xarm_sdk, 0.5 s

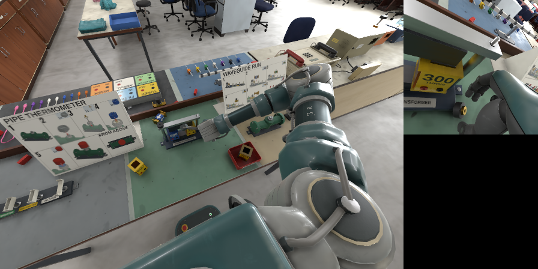R 468 -211 41, 2 2 -100, 86 -51 1, 43, tips 14 18 124, 24 76 125, 7 76 125, -10 40 66, -22 39 60. Base. Head -24 57. Camera 117 -33 652, 49 -22 -84, -41 -91 0
arm.set_servo_cartesian([467.6, -210.5, 40.8, 179.6, -1.4, 59.3])
arm.set_gripper_position(381)
arm.move_thumb(14.4, 17.8, 124.0)
arm.move_index(23.8, 75.6, 125.0)
arm.move_middle(6.8, 76.1, 125.1)
arm.move_ring(-10.3, 40.1, 65.8)
arm.move_little(-21.7, 39.1, 59.7)
base.move(0.0, 0.0, 0.0)
head.move(-24.1, 57.3)

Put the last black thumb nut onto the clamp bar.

arm.set_servo_cartesian([471.3, -204.8, 22.5, 179.5, -1.4, 59.3])
arm.set_gripper_position(380)
arm.move_thumb(14.6, 17.9, 124.0)
arm.move_index(23.8, 76.6, 125.0)
arm.move_ring(-10.4, 39.8, 66.2)
arm.move_little(-21.5, 39.1, 59.7)
base.move(0.1, 0.1, 0.0)
